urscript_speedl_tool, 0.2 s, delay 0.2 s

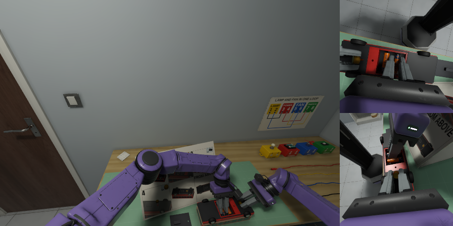R 336 635 306, -74 66 -10, -13 0 99, 16. L 243 653 289, 6 91 -42, -99 0 -14, 16. Base. Camera 721, 0 47 88, 100 0 0

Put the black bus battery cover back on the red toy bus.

speedl(in_tool([0.000, 0.000, 0.000, 0.00, 0.00, 0.00]), a=5) # right
rq_move(255) # right
speedl(in_tool([0.037, 0.058, -0.097, 0.19, -0.38, -0.28]), a=5) # left
rq_move(210) # left
set_base([0.000, 0.000, 0.00])
